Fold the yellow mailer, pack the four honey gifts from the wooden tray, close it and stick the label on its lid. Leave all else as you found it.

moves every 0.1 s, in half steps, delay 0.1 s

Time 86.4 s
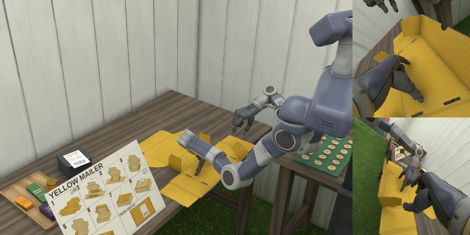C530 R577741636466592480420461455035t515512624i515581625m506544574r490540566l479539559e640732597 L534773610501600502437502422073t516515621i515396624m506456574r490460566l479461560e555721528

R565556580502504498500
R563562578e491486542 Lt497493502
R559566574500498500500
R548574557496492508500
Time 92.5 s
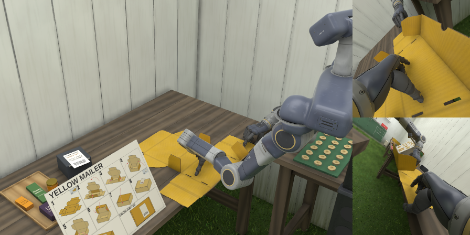C530 R592775654456586473427449455037t515511624i515581625m506544574r490540566l479539559e640727611 L534773611501600502438502422074t516515621i515397624m506456574r490460566l479461560e555721528

R498494498t501502501 Lt496492502
R496476496
R493456492 Lt499493502
R485440491502500496500t501504500 Lt497492502
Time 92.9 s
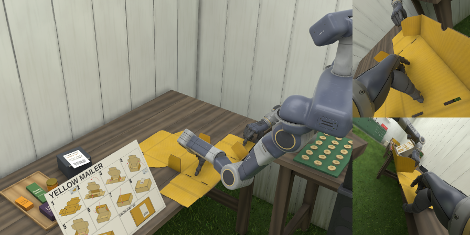C530 R592771654456586473427448455038t514509625i515581625m506544574r490540566l479539559e640728610 L534773611501600502437502422074t516515621i515397624m506456574r490460566l479461560e555721528

R475428488502500492500 Lt496492502
R465418480505500490500t501505500 Lt497493502
R458414467507500488500 Lt497492502
R447416453507500488500
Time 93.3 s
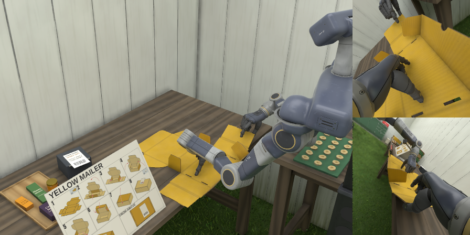C530 R587755651461589476424455453036t515512625i515581625m506544574r490540566l479539559e639729606 L534773611501600502438502422074t516515621i515397624m506456574r490460566l479461560e555721528

R438424442507500490500t500503500 Lt496492502
R430438431505500490500 Lt497493502
R427456423502500492500 Lt499493502
R427478421 Lt497493502
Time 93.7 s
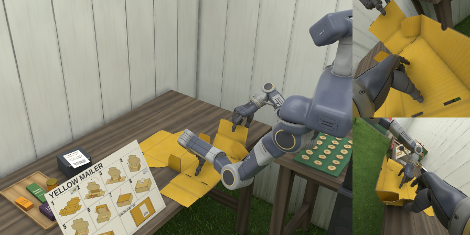C530 R573740637469593481421463451035t516512625i515581625m506544574r490540566l479539559e637730600 L534773610501600502438502422073t516515621i515397624m506456574r490460566l479461560e555721528

R431498423500500500500 Lt501493502
R438520430t500502500 Lt496493502
R448534443 Lt497493502
R468538464t500501499 Lt496493502
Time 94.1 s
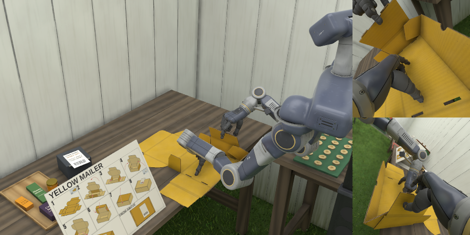C530 R559741621470594481420465451034t515513625i515581625m506544574r490540566l479539559e638731594 L534773610501600502437503422073t516515621i515397624m506456574r490460566l479461560e555721528

R485534481t499500499 Lt499493502
R493534492t499499500 Lt497493502
R494532496t500498500
R498524498 Lt501493502
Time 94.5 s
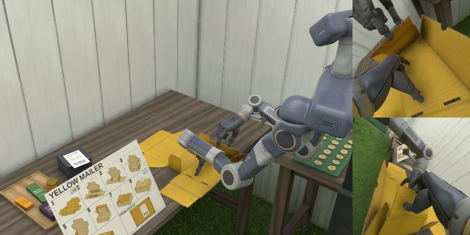C530 R555747617470593481421464451033t515514624i515581625m506544574r490540566l479539559e640732591 L534773610501600502437502422073t516515621i515397624m506456574r490460566l479461560e555721528

Rt500497501 Lt498493502
Rt500496501 Lt496493502
Rt500495501 Lt497493502
Rt500494500 Lt497493502
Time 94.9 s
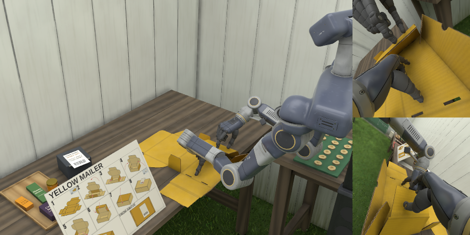C530 R555749616470593481421464451032t515515624i515581625m506544574r490540566l479539559e641732591 L534773610501600502437502422073t516515621i515397624m506456574r490460566l479461560e555721528

Lt498493502
Rt500494500 Lt497493502
R502504502t500494500
R508478504500500498500
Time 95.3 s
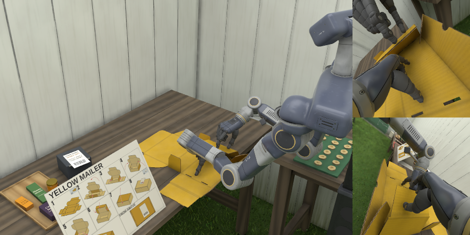C530 R555749616469593481421464451034t515513624i515581625m506544574r490540566l479539559e641732591 L534773610501600502438502422073t516515621i515397624m506456574r490460566l479461560e555721528

R516448507502500496500 Lt499493502
R524430502504500494500 Lt501493502
R532428494507500488500t501500501 Lt497493502
R537440488509500485500t501501501
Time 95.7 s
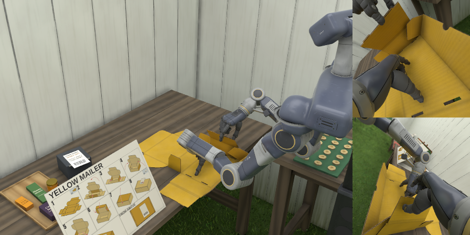C530 R559737617473595484419469450040t514507624i515581625m506544574r490540566l479539559e639732592 L534773611501600502437502422073t517515621i515397624m506456574r490460566l479461560e555721528

R535456486509500485500t501503501 Lt496493502
R523476489507500488500t501504500
Rt500503499 Lt499493502
Lt497493502
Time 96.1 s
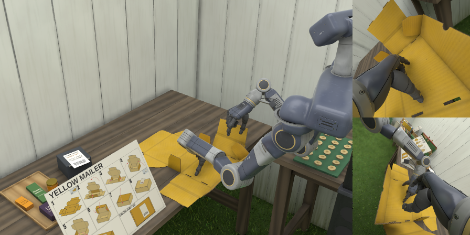C530 R566729614482598490417479449037t516510625i515581625m506544574r490540566l479539559e637731594 L534773610501600502437502422073t516515621i515397624m506456574r490460566l479461560e555721528

hold
Lt499493502
R494510502500500498500t500495500i500506500 L499516484496500502500t498491504i501516503
R472544502507502486500t500487500i500514500 L484466465496492502500t498485504i500518502
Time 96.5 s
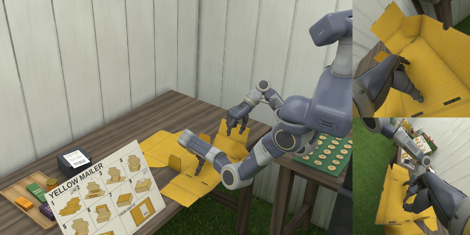C530 R566730614483598489417480449036t515511624i515582625m506544574r490540566l479539559e637731594 L534773610501600502437502422073t516514621i515397624m506456574r490460566l479461560e555721528

R450578501513504477500t500480499i500520499 L468408440496480502500t500487503i500516501
R438586498513504479500t500482499i500517498 L459368415498468500500t501490500i500507499l500500499
R436582496511506485500 L467372394500460500500t500492499i499500499
R432580496509506491500e470490498 L500430400514452499500t500491499i500503499
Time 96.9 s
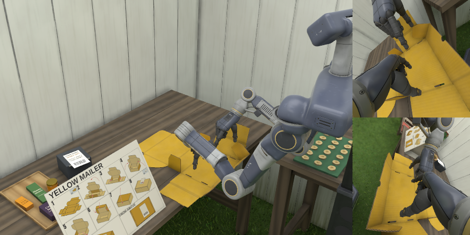C530 R557744616496600496414494449066t515492624i515602625m506544574r490540566l479539559e634730595 L528757599500600501449501414049t515499625i516415626m506456574r490460566l478461560e557725520

R430582498504506498500 L533490416526448498500t500494500i500508499
R452592499 L547516425532446498500t501477498i502528496m500500497r500500498l501500498
R478598499500502502500 L549520427532446500500t500497500i500503500m500501500r500500501l501500500
R494576498 L549520429532448500500t500502500i499491501m500500501r500500501
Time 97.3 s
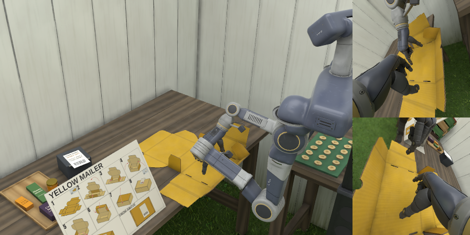C530 R543765615501600499412500453071t515488623i515605624m506544574r490540566l479539559e629729594 L533750579497598521490521403021t515481624i516433624m506456573r490460565l479461558e581734504

R500546498 L548520431532450500500
R502528500 L542530437532450500500
R502522500 L529542446532452500500
R504528500 L495564480522466499500
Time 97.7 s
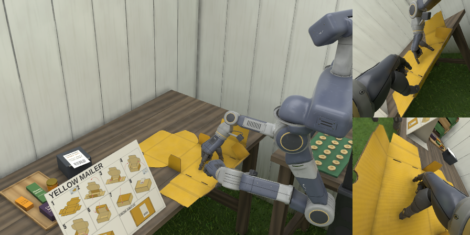C530 R542773615499600499412499453073t515486623i515605624m506544574r490540566l479539559e630729594 L542755565484590541526544414035t515488624i515419625m506456575r490460566l479461559e620727492

R504534500i500501500 L461578516508482499500
L462556524
Rt500503501
Rt498505501i499502499 L498502504500500500500
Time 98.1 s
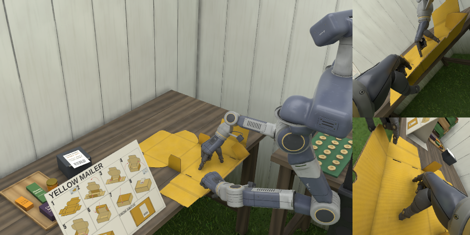C530 R541773615498600500412498453074t516485622i516604624m506544574r490540566l479539559e630729594 L537767566480587545536550421036t515488624i515418625m506456575r490460566l479461559e624725492

R508534501t498505502i499503499
Rt498506502
Rt498507502
Rt498507502i499503498
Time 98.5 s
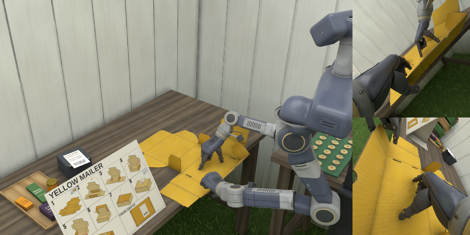C530 R541773615499600500412499453074t516485622i516605624m506544574r490540566l479539559e630729594 L537767566479586546536550421036t515488624i515418625m506456575r490460566l479461559e623725492

Rt498507502 L496502504
Rt498508502 L494504506
Ri499504498 L494504508
Rt498509502
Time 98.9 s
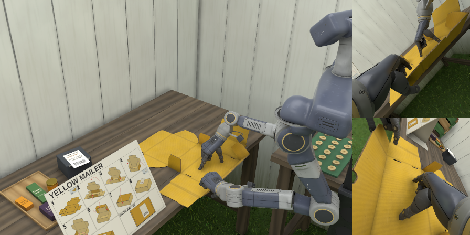C530 R541773615499600500412499453074t516485622i515604624m506544574r490540566l479539559e630729594 L536767566479587546536550421036t515488624i515418625m506456575r490460566l479461559e623725492

Rt498510503i499505498
L498502502
Rt498511503
hold
Rt498511502 L484494505500504500500
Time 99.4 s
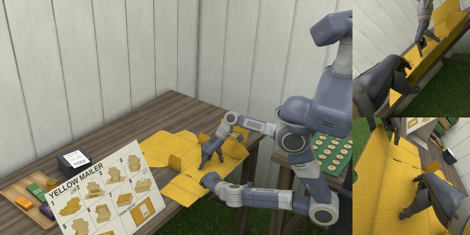C530 R542773615499600500412499453074t515486622i515605624m506544574r490540566l479539559e630729594 L536767567479587546536550421036t515488624i515418625m506456575r490460566l479461559e623726492

L467482510500510500500
Rt498510502 L456474529498526500500
Rt497508502 L455472553498544500500
Rt497506501i500503499 L466474568500552498500
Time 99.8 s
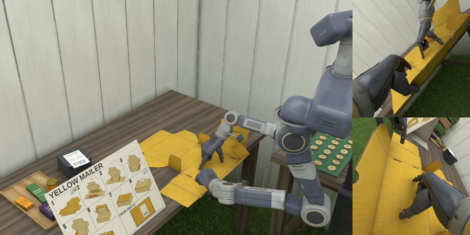C530 R542773615500600501412500453073t515487622i515606623m506544574r490540566l479539559e630729594 L531764569484587547528550418036t515489624i515418625m506456575r490460566l479461559e614730494

L485480575500554498500
Ri500503499 L511484575500556500500
L536490568500556500500t499498500
L555496552500554500500
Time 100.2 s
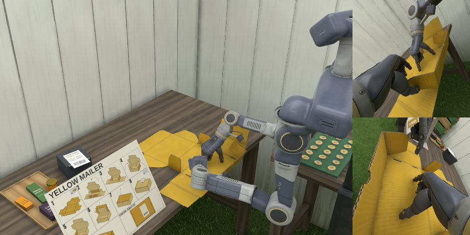C530 R542773615500600500412500453074t516486622i515607623m506544574r490540566l479539559e630729594 L529759585504587550492550414037t515490624i515418625m506456575r490460566l479461559e588734502

Ri499502499 L566502536500552500500t500497500
Rt496506501 L567508518500548500500t501497500
L560514504500542498500
L548518495500534498500
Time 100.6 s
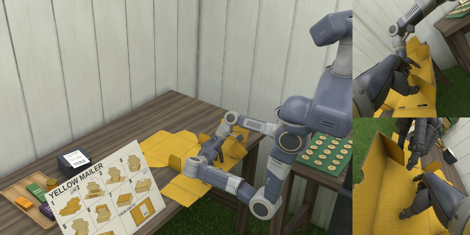C530 R542773615500600500412500453074t516486622i516607623m506544574r490540566l479539559e630729594 L544759592523587544459550423037t514489624i515418625m506456575r490460566l479461559e577733506

Ri499501500 L535518492500526498500t502498500
L520512493500518498500t502498500
Ri499500500 L506506498
Rt495506501
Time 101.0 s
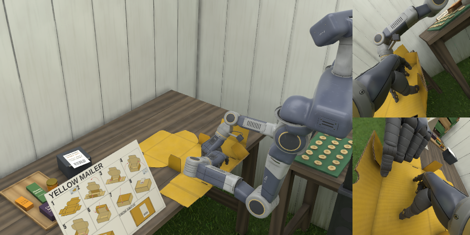C530 R542774615500600500412500453074t516486622i515607623m506544574r490540566l479539559e630729594 L552762591532586539444550434035t514487624i515418625m506456575r490460566l479461559e575733507

Lt502499500
Lt503500500
Rt495507501 L492468503500492500500t503507500i500493500
L482414505498482500500t503509500
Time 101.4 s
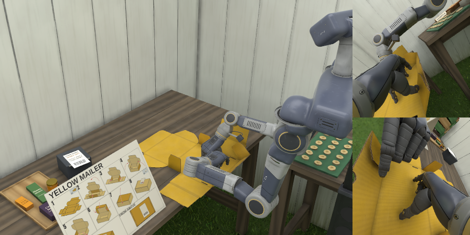C530 R542774615500600500412500453074t515486622i515606623m506544574r490540566l479539559e630729594 L552761591532587538444550434035t515487624i515418625m506456575r490460566l479461559e575733507

Ri499500500 L464392500492464501500t501509500
L442402490484444505500t499503500
L429430487481434491500
Ri500499500 L422462491484434467500t499498500
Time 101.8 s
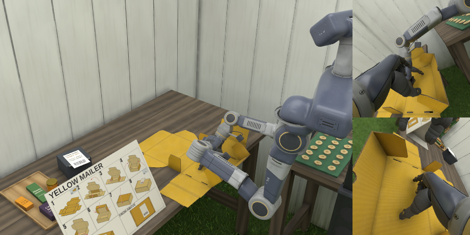C530 R542773615500600500412500453074t515486622i515607623m506544574r490540566l479539559e630729594 L543739589518590539469543415047t516496624i515412625m506456575r490460566l479461559e577733506

L426486499489440445500
L435498506496446432500
L445502511503452426500
Ri500498501 L451506511507454424500
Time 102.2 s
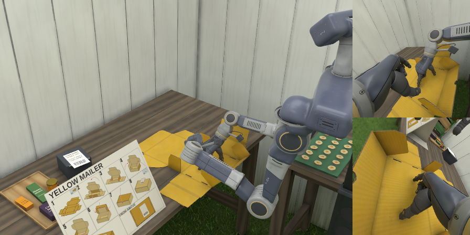C530 R542773615500600500411500453074t515486622i515607623m506544574r490540566l479539559e630729594 L529736589537581545526538411046t516495624i515412625m506456575r490460566l479461559e576733507

L455508513509456424500
Ri500497501 L459510515511458425500
Ri500496501 L457510517511458425500
Ri500495501 L457512519509458424500
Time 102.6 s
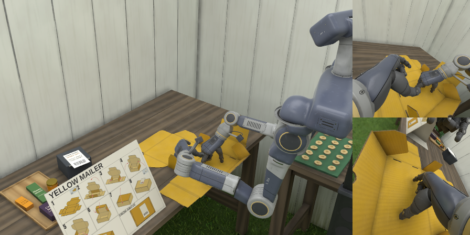C530 R542773615500600500411500454074t515486622i515607623m506544574r490540566l479539559e630729594 L520736592557548567569515430046t516495624i515412625m506456575r490460566l479461559e576733508

Ri500494502 L452520531505460422500
Ri500493502 L443526545501460422500
Ri500491503 L436534566494470435500
Rt494507501i500490503 L428546586485484457500
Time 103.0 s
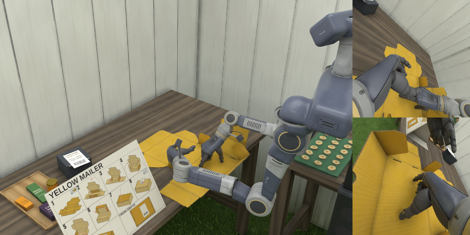C530 R542773615499600500411499454074t515486622i515606623m506544574r490540566l479539559e630729594 L509739601552513585583471453046t516495624i515412625m506456575r490460566l479461559e574732509

Ri500488503 L443538573484494475500
Rt495507500i500487503 L471520540491498489500
Ri500487503 L489508513
Rt495508501i500486504 L498504504498500500500
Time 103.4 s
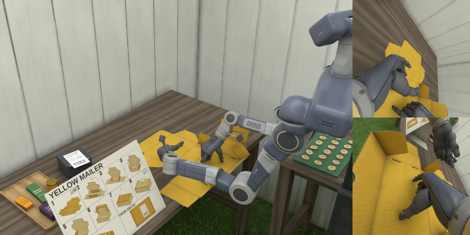C530 R541773615499600500412499453075t516485621i516605624m506544574r490540566l479539559e630729594 L499745613550510586579454459046t516495624i515412625m506456575r490460566l479461559e562727518

Rt497508501i500486503
Rt499508502
Rt497508502i500487503
Rt499508502
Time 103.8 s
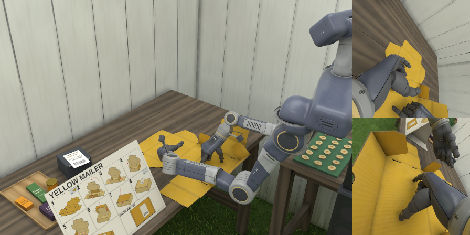C530 R541773615498600499412498453075t516484620i516604624m506544574r490540566l479539559e630729594 L499745613550511586579454460046t516495624i515412625m506456575r490460566l479461559e561727519

Rt496509502
Rt497509503
Rt501508503 L500502500
Rt501508503
Rt496509502
Rt497509502 L500500502
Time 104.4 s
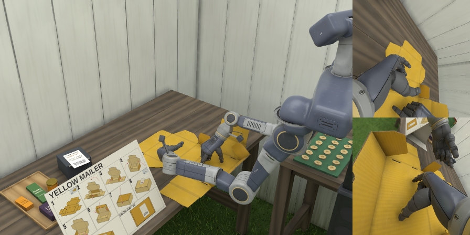C530 R541774615497600499412497453075t517484620i516603624m506544574r490540566l479539559e630729594 L499745613550511586579454460046t516495624i515412625m506456575r490460566l479461559e561727518

Rt496509502
Rt498508503 L500518504496500496500
L500546506489500487500
L502560504485500483500
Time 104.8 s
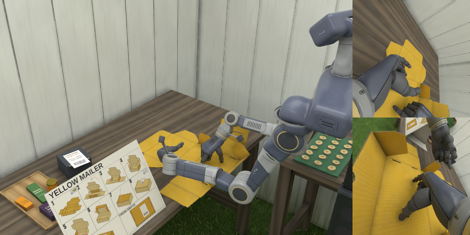C530 R541774615497600499412497453075t516484620i515603624m506544574r490540566l479539559e630729594 L499748613551512585578451461046t516495624i515412625m506456575r490460566l479461559e561727519

Rt496509502 L504556500485500483500
Rt497509502 L510540495489498487500
Rt496509502 L517518489496498496500
Ri499488503 L523500483502500502500
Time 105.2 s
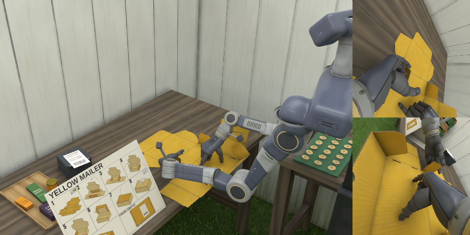C530 R541774615497600499412497453075t516484620i515603624m506544574r490540566l479539559e630729594 L501758612551513585572439466046t516495624i515411625m506456575r490460566l479461559e559726520

Rt497509503 L527482480506502506500i500501500
L534478476507502508500i499504500
Rt496509503 L536480474507500510500
Rt497509502 L538486472507500510500i497508501
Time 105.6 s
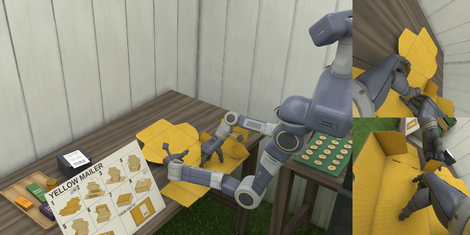C530 R541774615497600499412497453075t516484620i515603625m506544574r490540566l479539559e630729594 L506754608551512585576446463049t515495624i517406625m506456575r490460566l479461559e566729515

Rt498509502 L540492472507500508500i497509501
Rt496509502 L542498471506502506500i497510501
Rt497509502 L544504471506502506500i497509500
Rt498508503 L542512471507500508500i496508500
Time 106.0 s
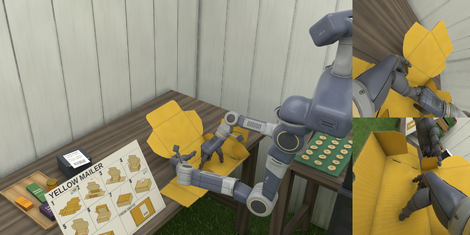C530 R541774615497600499412497453074t516484620i515603624m506544574r490540566l479539559e630729594 L513750602550512586580455460046t515495624i517411626m506456575r490460566l479461559e576733510

Ri500489502 L540518470507500508500
L540522472506502506500i495503500
Rt497509502 L538528472506502506500i495500499
Ri500488503 L527528480506500504500i496497499
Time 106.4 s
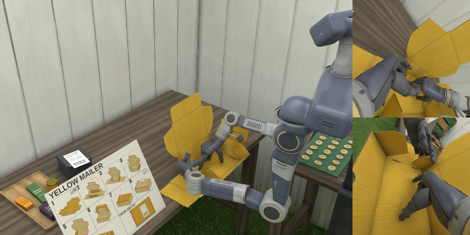C530 R541774615497600499412497453075t516484620i515604624m506544574r490540566l479539559e630729594 L522752596549510587583464457042t515495624i516419626m506456575r490460566l479461559e586734504

Rt501508502 L513522491i496494499
Rt497508503 L504516498i497491499
Rt499508503 Li497489499
Rt497508503 Li497488499
